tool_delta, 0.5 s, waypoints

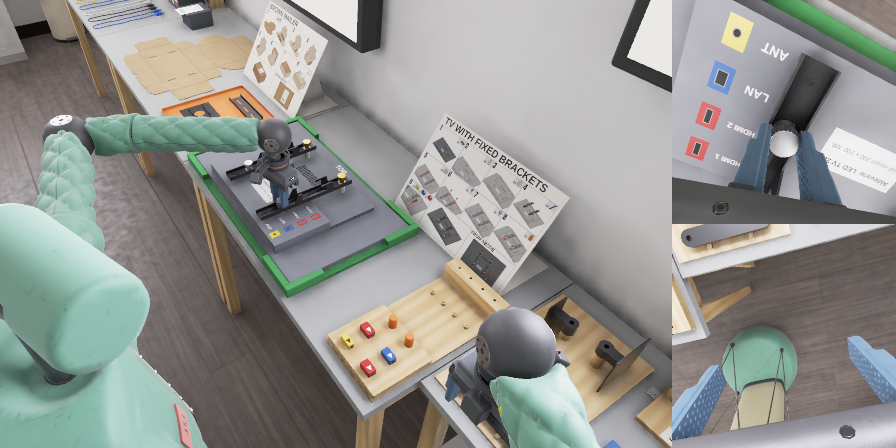R 210 729 336, 0 100 0, 54 0 -84, 110. L -151 928 1056, 0 100 0, -71 0 71, 23. Camera 1019, 0 69 72, 100 0 0

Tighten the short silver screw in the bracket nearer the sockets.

R500501500500500500500 L500499499500500567512
